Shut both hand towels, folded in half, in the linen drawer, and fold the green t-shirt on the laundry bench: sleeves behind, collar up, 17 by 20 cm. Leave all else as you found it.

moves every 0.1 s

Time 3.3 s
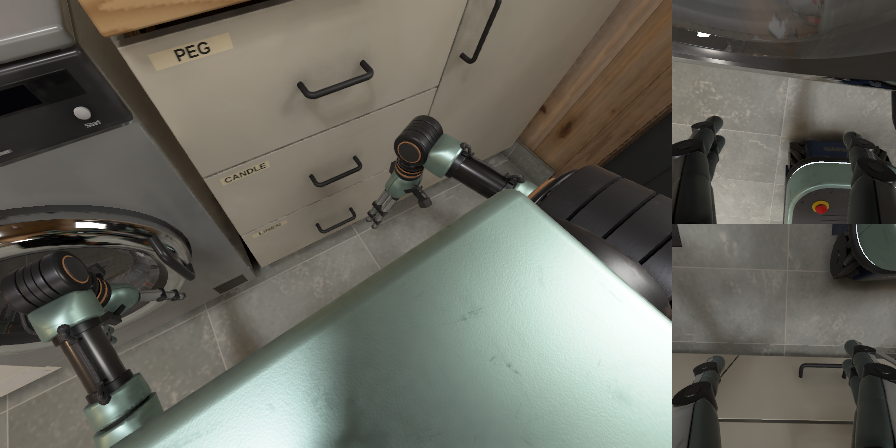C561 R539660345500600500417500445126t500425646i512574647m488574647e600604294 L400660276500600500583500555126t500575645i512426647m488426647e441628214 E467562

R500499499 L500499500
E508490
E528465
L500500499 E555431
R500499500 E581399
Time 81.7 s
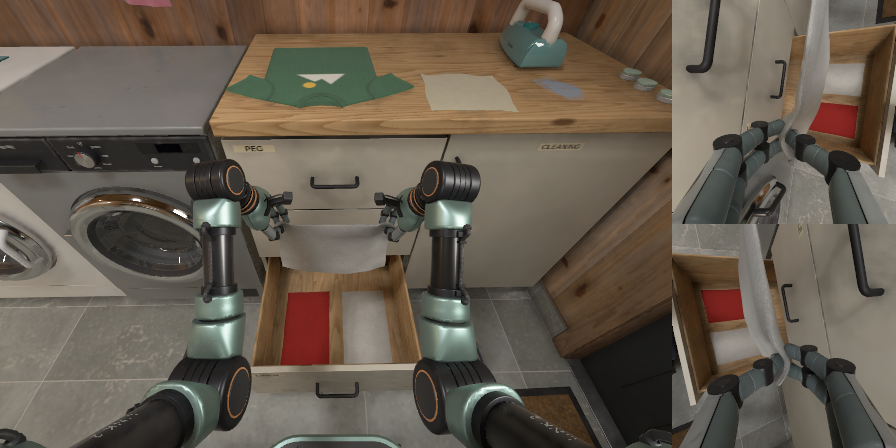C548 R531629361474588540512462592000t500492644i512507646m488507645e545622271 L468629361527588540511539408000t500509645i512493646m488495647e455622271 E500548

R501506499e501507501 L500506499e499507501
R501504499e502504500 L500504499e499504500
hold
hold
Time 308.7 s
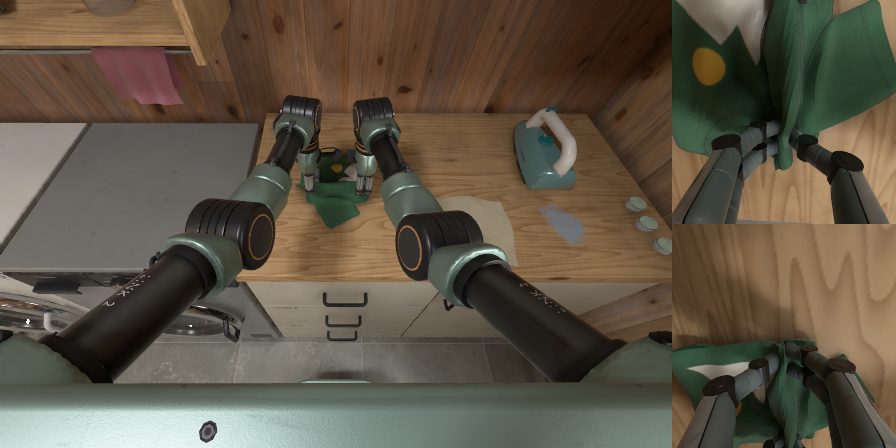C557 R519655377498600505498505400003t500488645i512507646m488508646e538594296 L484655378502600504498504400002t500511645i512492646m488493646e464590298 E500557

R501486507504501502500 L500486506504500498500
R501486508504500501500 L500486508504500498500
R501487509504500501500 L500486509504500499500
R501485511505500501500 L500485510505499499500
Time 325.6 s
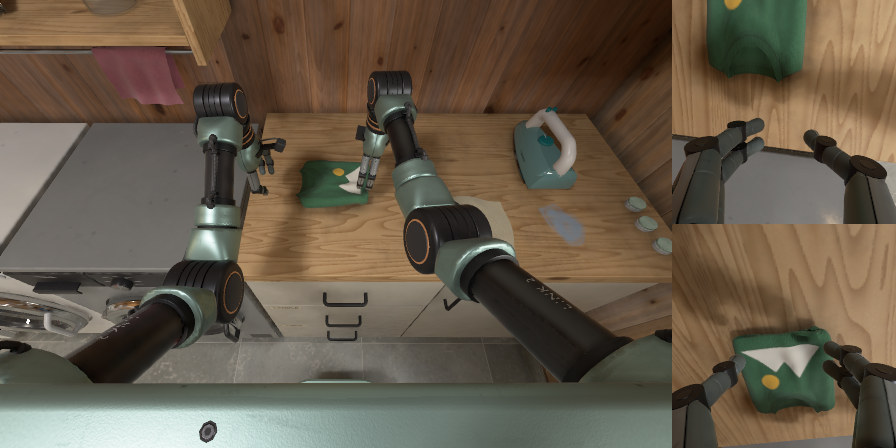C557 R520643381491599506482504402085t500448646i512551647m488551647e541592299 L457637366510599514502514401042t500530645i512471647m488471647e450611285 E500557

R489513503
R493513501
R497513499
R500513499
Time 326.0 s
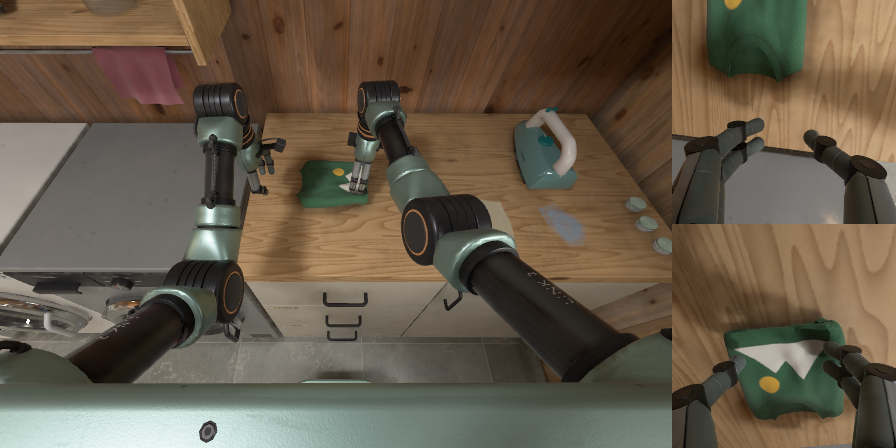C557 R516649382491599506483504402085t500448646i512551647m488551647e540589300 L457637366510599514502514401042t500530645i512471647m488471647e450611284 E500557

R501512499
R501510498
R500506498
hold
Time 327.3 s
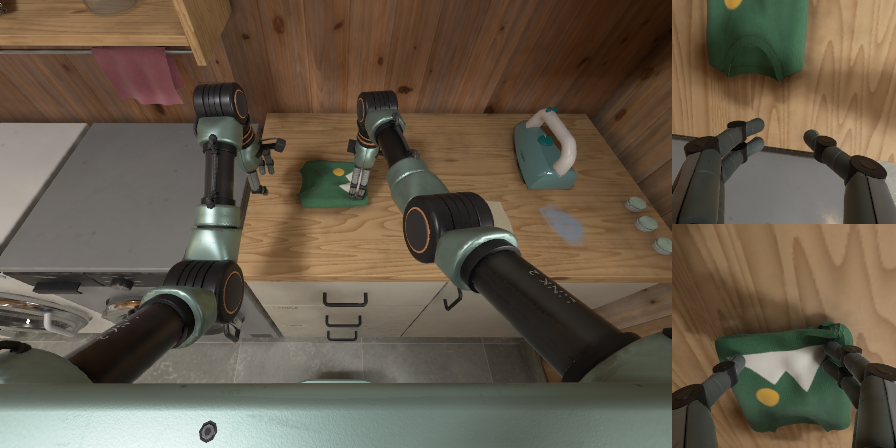C557 R517654382491599506482504402085t500448646i512551647m488551647e540589301 L457637366510599514502514401042t500530645i512471647m488471647e450611285 E500557

R501501498
R501501499
R500501498
R500500498i500499500
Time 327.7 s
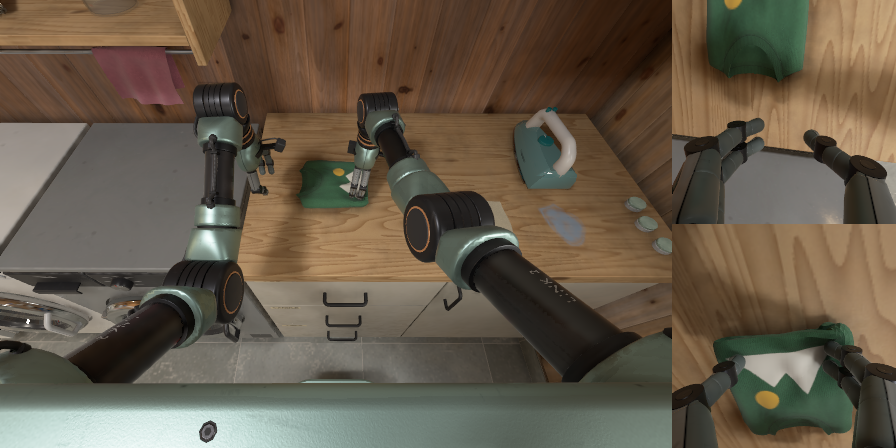C557 R517655382491599506482504402085t500448646i512551647m488551647e541588301 L457637366510599514502514401042t500530645i512471647m488471647e450611285 E500557

hold
R500500498
R500501498
hold
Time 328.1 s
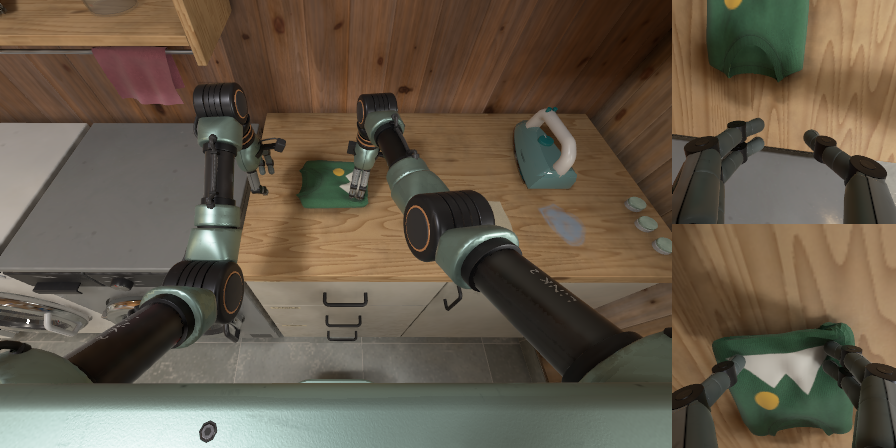C557 R517655382491599506482504402085t500448646i512551647m488551647e540588301 L457637366510599514502514401042t500530645i512471647m488471647e450611285 E500557

R501500498
R501500498
hold
R500501498
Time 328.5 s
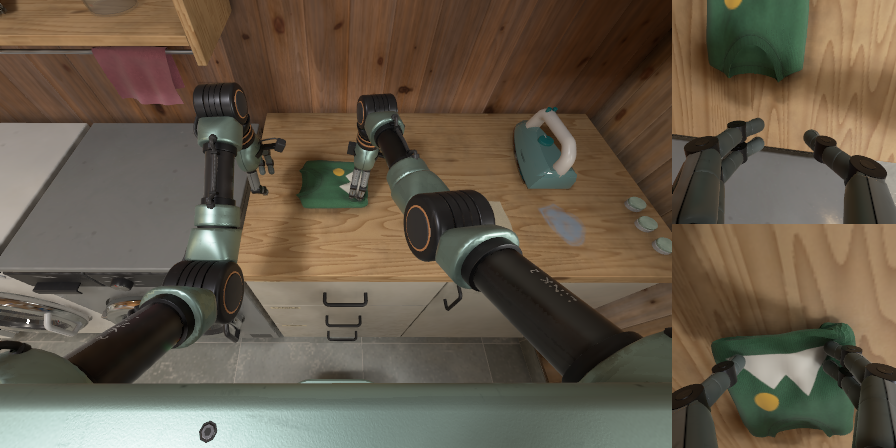C557 R517655382491599506482504402085t500448646i512551647m488551647e541588301 L457637366510599514502514401042t500530645i512471647m488471647e450611285 E500557

hold
hold
R501500498
hold
R501501498
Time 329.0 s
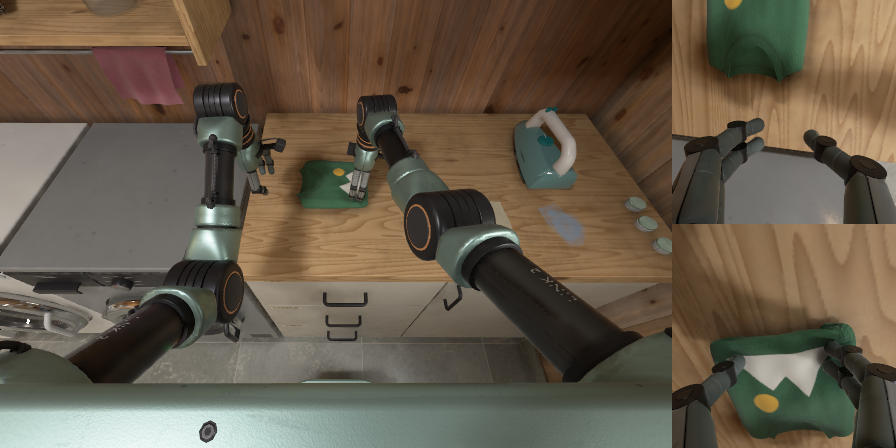C557 R517656382491599506482504402086t500448646i512551647m488551647e541587302 L457637366510599514502514401042t500530645i512471647m488471647e450611285 E500557

Ri500498500
Rm500499500
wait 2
R500494498t500491500i500508500m500509500 L500498498t500509500i500492500m500492500
R501489498t500483500i500519500m500520499 L499497497501500500500t500517500i500483500m500483500
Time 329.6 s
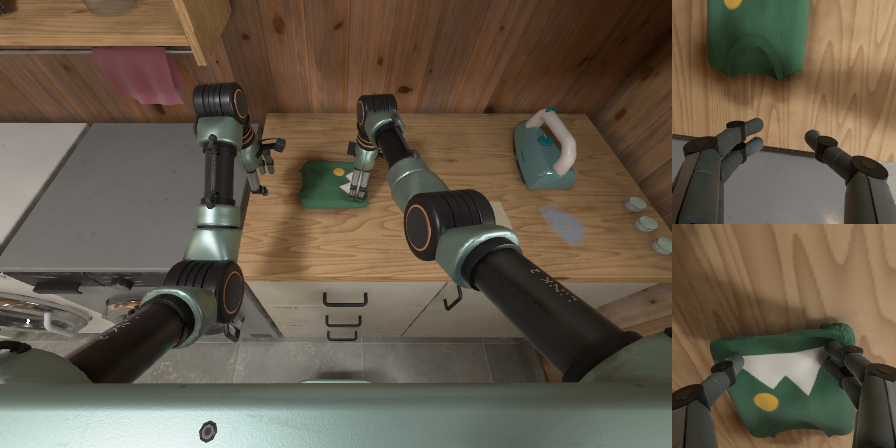C557 R517655382491599506482504402093t500444646i512554647m488555647e541588301 L457636366510599514502514401049t500534646i512468647m488468647e450611285 E500557

R501486498t500481501i500524500m500524499 L499496496502500500500t500524500i500476500m500476500
R501485497i500516500m500516500 L499496496502500500500t500524500i500472500m500473500
R500484497t500494500i500507499m500507500 L499496496502500500500t500528500i500474500m500477500
R501484496t500495499m500500501 L499496496502500500500i500481500m500481500
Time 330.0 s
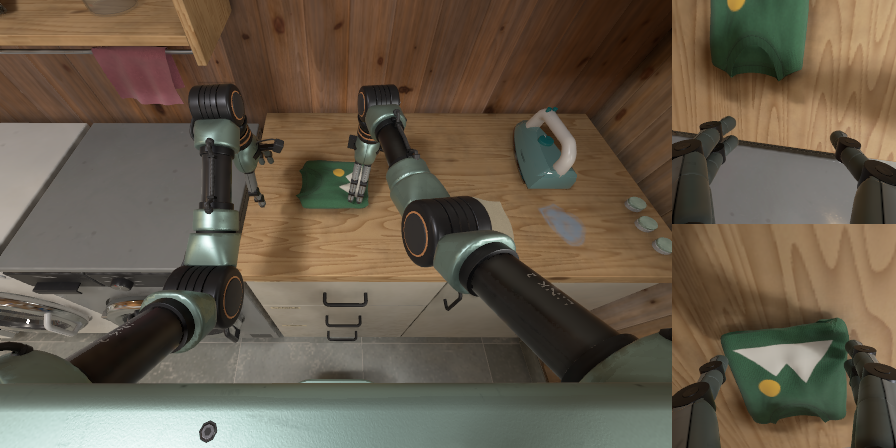C557 R517649382491599506482504402126t500428646i512574647m488575646e540590300 L456635365510598517502517401111t500565646i512436648m488438647e450612283 E500557

R502483496t500497499m500499500 L498495495502500501500t500512500i500486499m500486499
R503483495501501499500 L498495495502500501500t500506499m500491499
R506483494502501499500 L499495495502500500500
R508484492503501499500 L499496495502499500500
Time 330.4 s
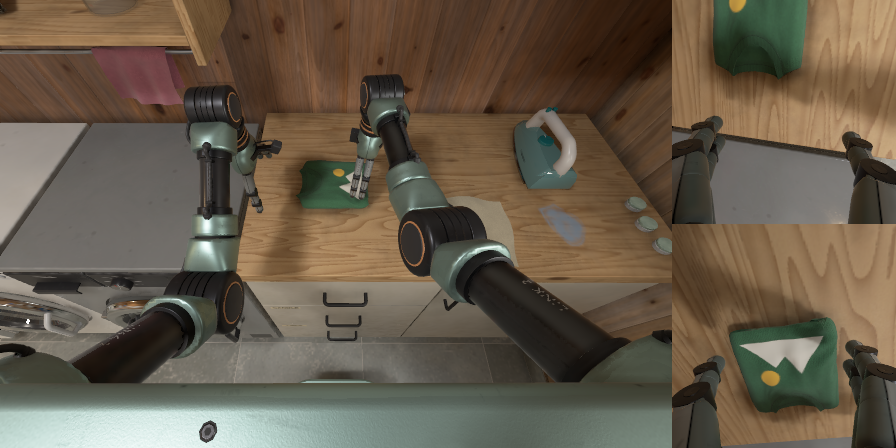C557 R518643380492599508481506402126t500425646i512574646m488574646e539593298 L456634363510598520502519402126t500574645i512426646m488426646e450614281 E500557

R510483491503501500500 L498495495503499501500t500501500
R511484490502501500500 L499495495503500501500
R513485490502501499500 L499495496502500500500
R514486490503502499500 L499495495502500500500
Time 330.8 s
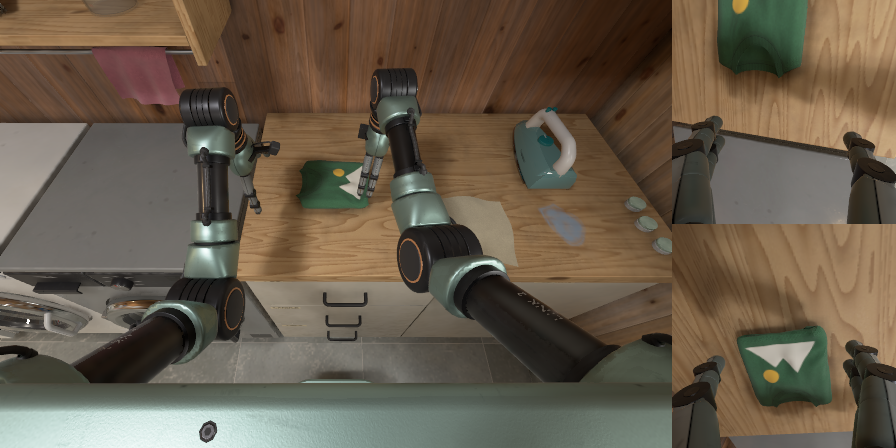C557 R523636377493599512480510403126t500425645i512574646m488574646e539598294 L455632362509597523503523403126t500575645i512426646m488426646e450615279 E500557

R514487490503502499500 L498495495503500501500
R514489490503501499500 L498495495503500501500
R514490490504501499500 L498495495
R514491489504501500500 L498495495502500500500
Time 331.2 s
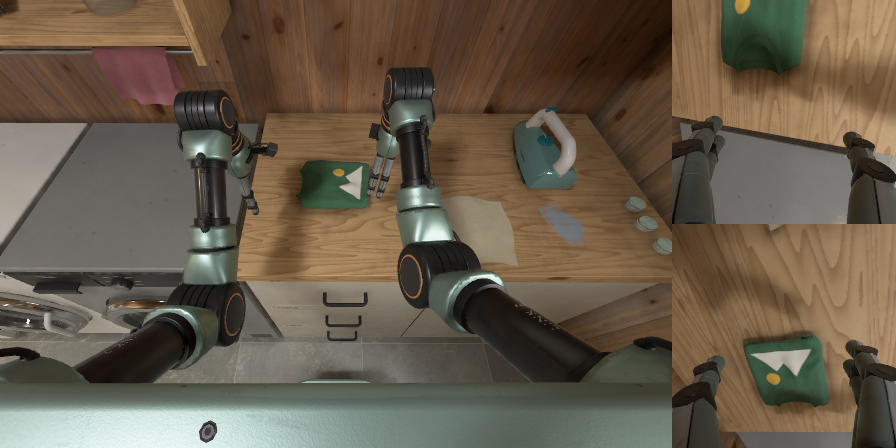C557 R529632373494598518478516404126t500425645i512574646m488574646e540604290 L454630360508596526502526404126t500575646i512426646m488426646e451616278 E500557

R514491489504501500500 L498496495503500500500
R514491489504501500500 L498495496
R513492490504501499500 L499495496502499501500
R514493490504501499500 L499495496502499501500
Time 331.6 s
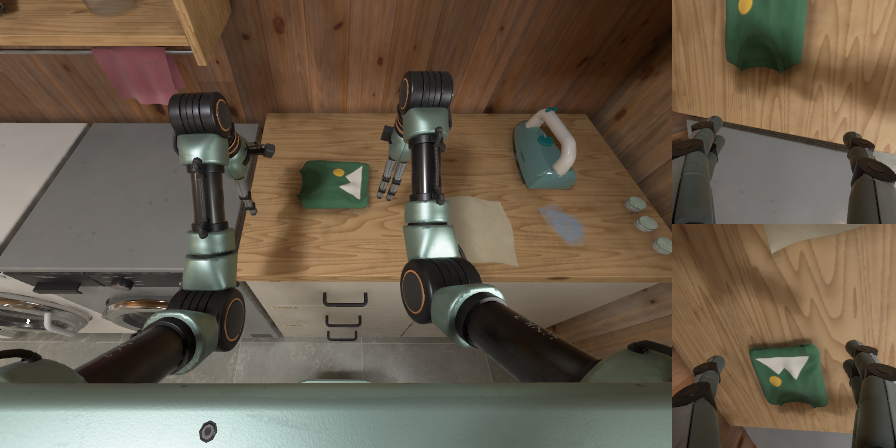C557 R534629370494597524477522405126t500425645i512574646m488574646e541609285 L453629359507595530503530405126t500575646i512426646m488426646e451618276 E500557

R514494490503501500500 L499496495502500500500
R514495489503501500500 L498496496502500500500
R513495490503501500500 L499496496502500500500
R512496490503501500500 L499496496502500500500
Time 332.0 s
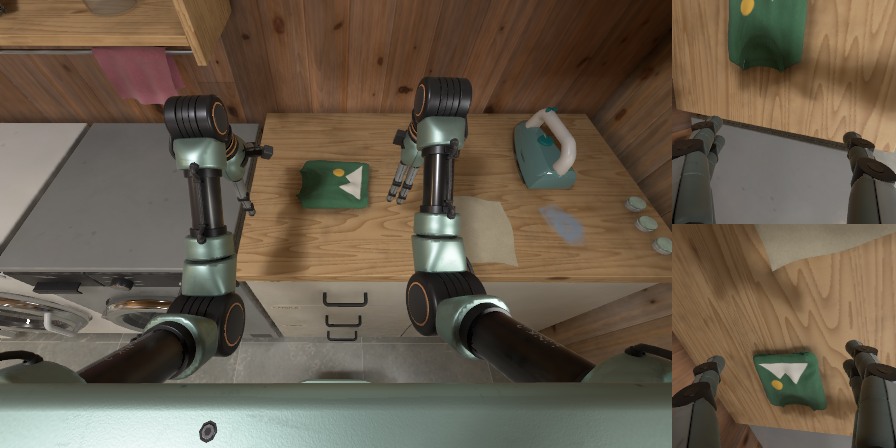C557 R540627366494596528475526407126t500425645i512574646m488574646e544612282 L453627358507594532503532405126t500575646i512426646m488426646e451619274 E500557

R511497492503501500500 L499496496502500501500
R510498492503500499500 L499497497
R506498495 L500498498501500500500
R502499497500500500500
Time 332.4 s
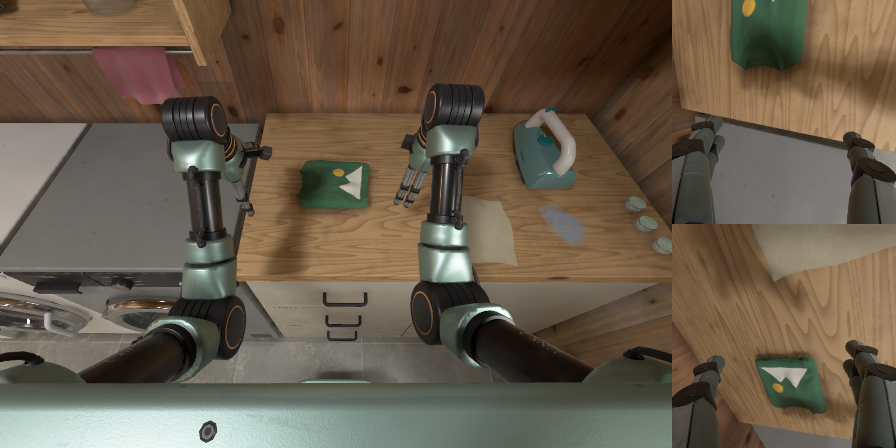C557 R543627364495595531475529408126t500425645i512574646m488574646e546615279 L452627357507594534503534406126t500575646i512426646m488426646e451619274 E500557

hold
hold
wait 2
R500499500
hold
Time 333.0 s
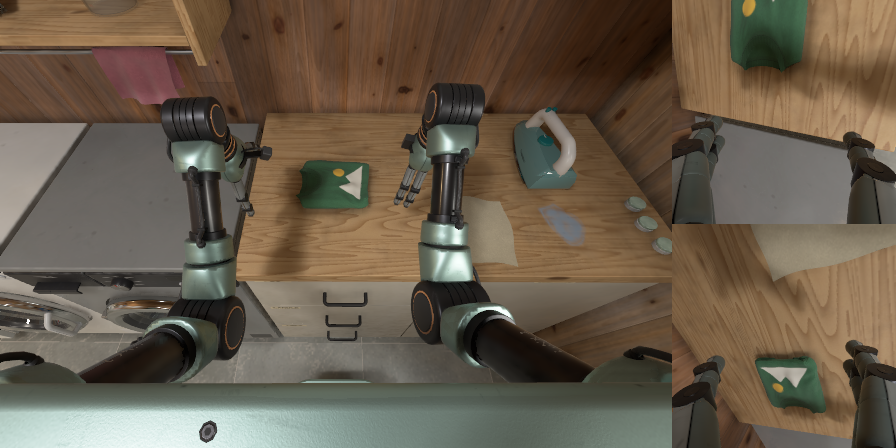C557 R543627364495595531475529408126t500425645i512574646m488574646e546615279 L452627357507594534503534406126t500575646i512426646m488426646e451619273 E500557

hold
hold
B497500500
B488500500
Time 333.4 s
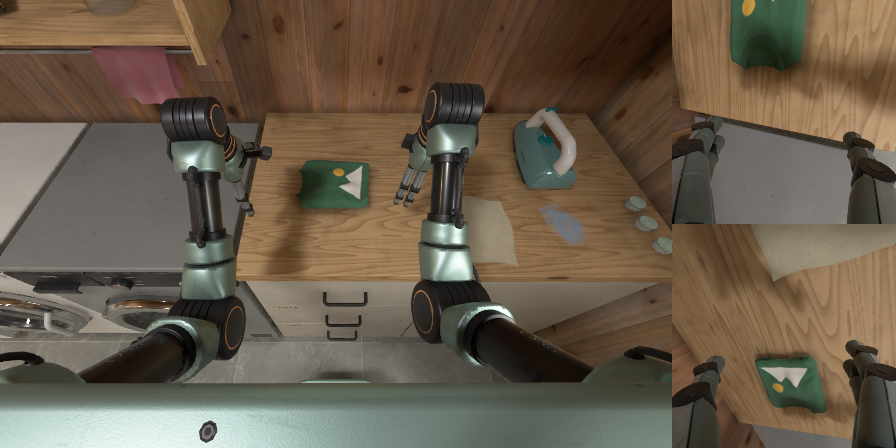C557 R543627364495595531475529407126t500425645i512574646m488574646e546615279 L452627357507594534503534406126t500575646i512426646m488426646e451619273 E500557

B475500500
B461500499
B450500499
B441500499
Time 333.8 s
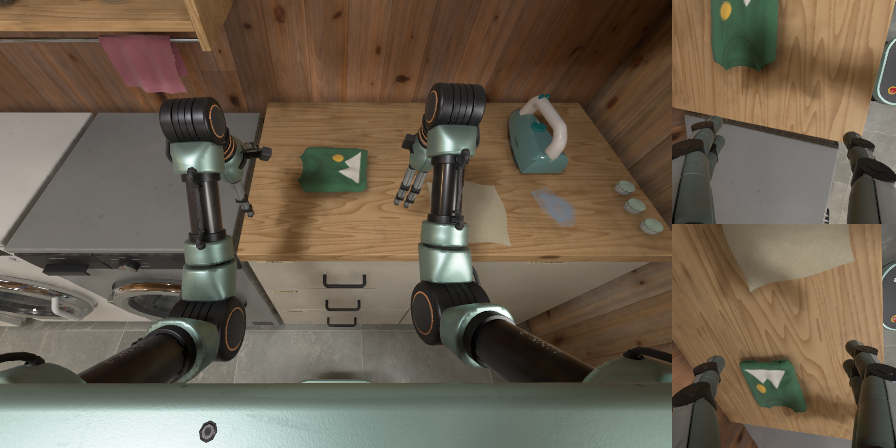C557 R543627363495595531475529407126t500425645i512574646m488574646e546615281 L452627356507594534503534406126t500575646i512426646m488426646e451619275 E500557

B436500499
B434500499
B435500499
B438500499
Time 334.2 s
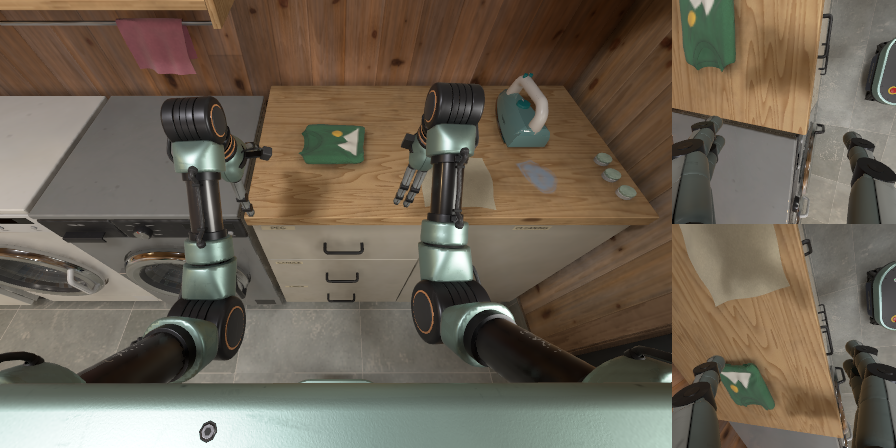C557 R543627364495595531475529408126t500425645i512574646m488574646e546615283 L452627357507594534503534406126t500575646i512426646m488426646e451619277 E500557

B446500499
B454500499
B466500500
B479500500
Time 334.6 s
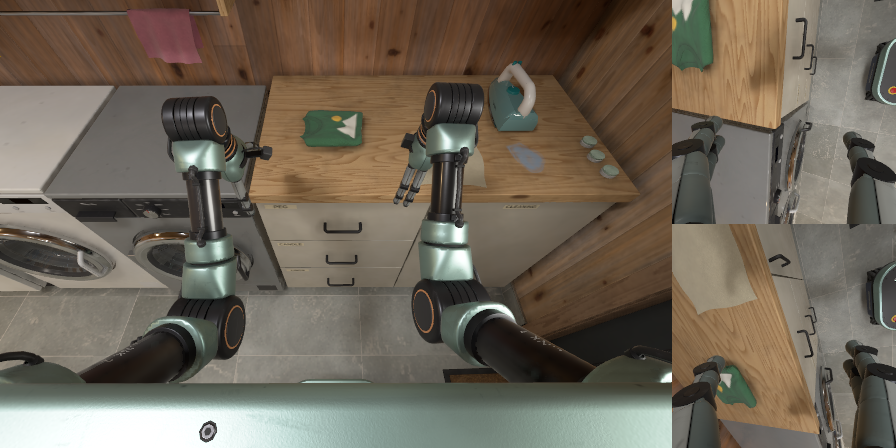C557 R543626365495595531475529408126t500425645i512574646m488574646e546615283 L452626358507594534503534406126t500575646i512426646m488426646e451619277 E500557

hold
hold
hold
hold
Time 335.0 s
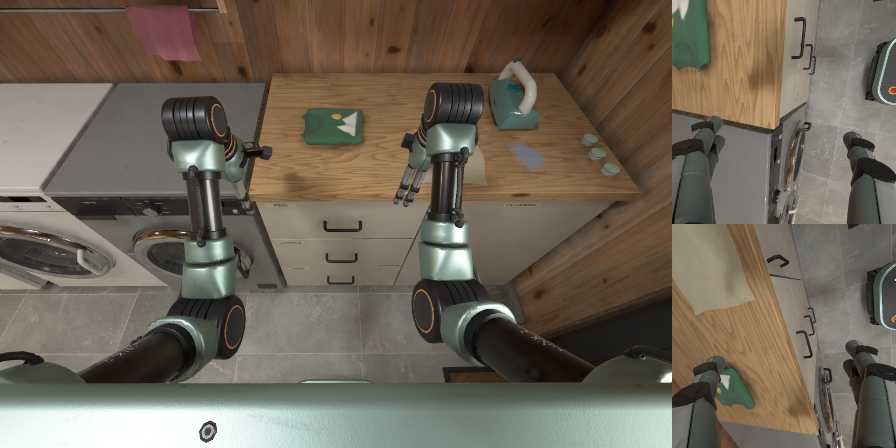C557 R543627364495595531475528407126t500425645i512574646m488574646e546615279 L452627358507594534503534406126t500575646i512426646m488426646e451619273 E500557

hold
hold
hold
hold
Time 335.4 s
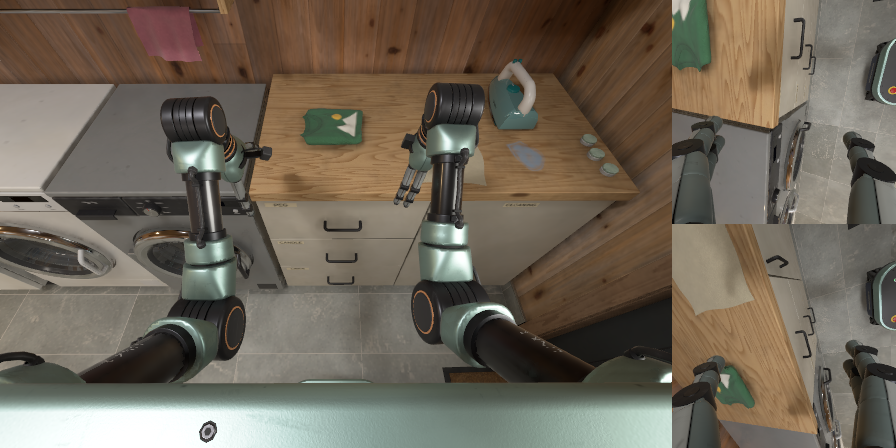C557 R543627364495595531475529408126t500425645i512574646m488574646e546615280 L452626357507594534503534406126t500575646i512426646m488426646e451619274 E500557

hold
hold
hold
hold
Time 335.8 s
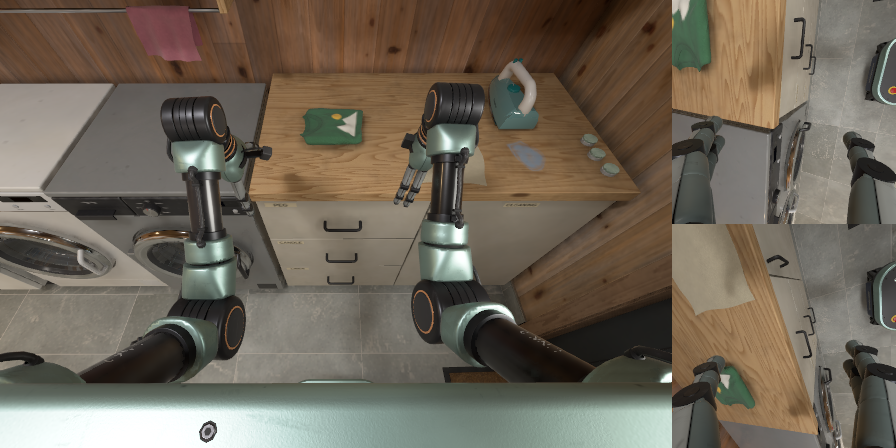C557 R543627364495595531475529408126t500425645i512574646m488574646e546615279 L452627357507594534503534406126t500575646i512426646m488426646e451619273 E500557

hold
hold
hold
hold
hold
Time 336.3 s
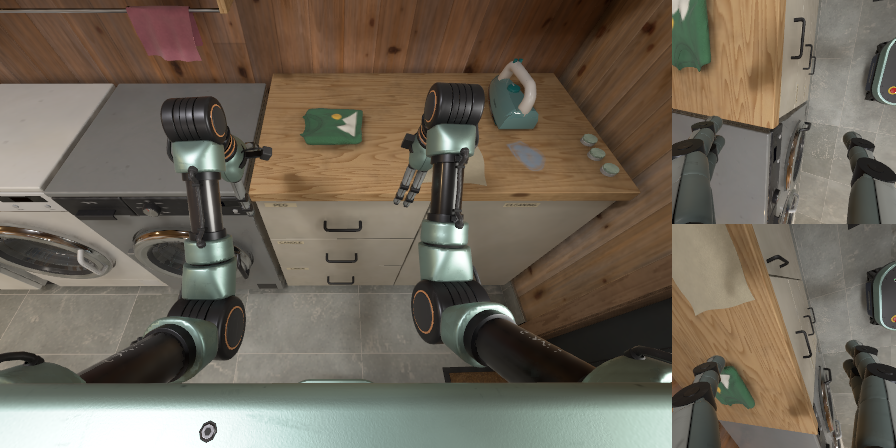C557 R543627364495595531475529408126t500425645i512574646m488574646e546615279 L452627357507594534503534406126t500575646i512426646m488426646e451619273 E500557

hold
hold
hold
hold
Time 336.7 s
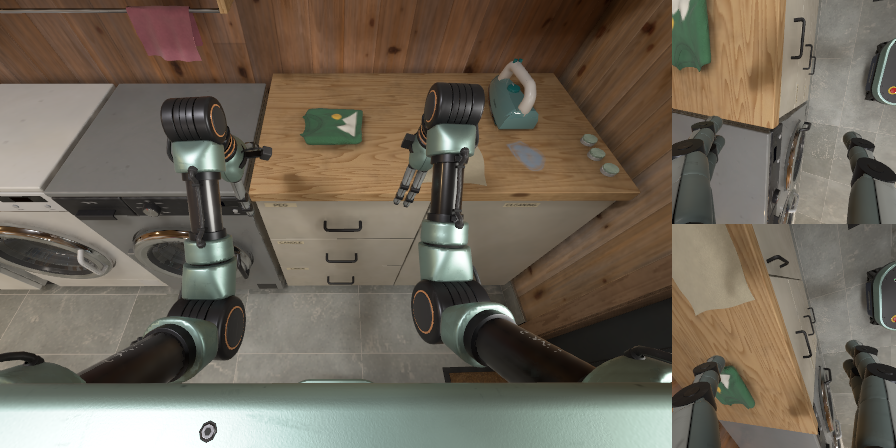C557 R543627364495595531475529408126t500425645i512574646m488574646e546615279 L452627357507594534503534406126t500575646i512426646m488426646e451619273 E500557

hold
hold
hold
hold
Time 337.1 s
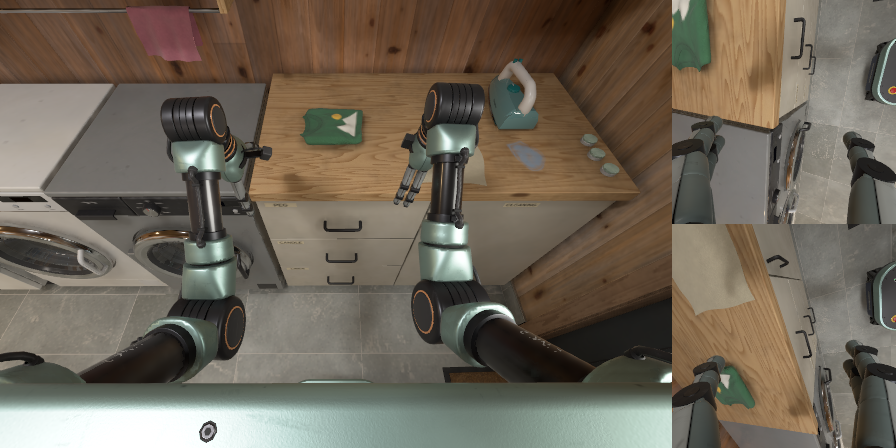C557 R543627364495595531475529408126t500425645i512574646m488574646e546615279 L452627357507594534503534406126t500575646i512426646m488426646e451619273 E500557

done
